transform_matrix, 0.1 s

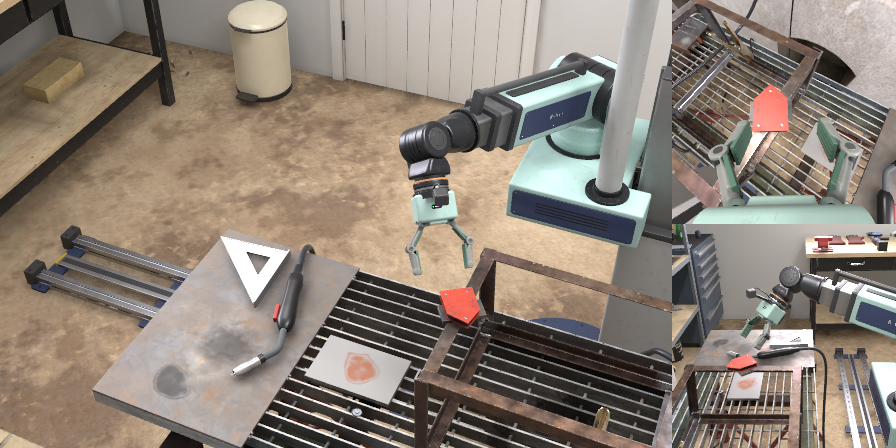R 155 594 1086, -41 58 -71, 82 57 -1, 82. Camera -246 1761 2235, 35 -68 -65, -90 -44 -4
matrix: -0.399 0.822 -0.406 0.155 0.585 0.569 0.578 0.594 0.706 -0.007 -0.708 1.086; gripper: 0.082

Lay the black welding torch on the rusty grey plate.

matrix: -0.378 0.842 -0.385 0.217 0.598 0.540 0.592 0.612 0.706 -0.007 -0.708 1.089; gripper: 0.079
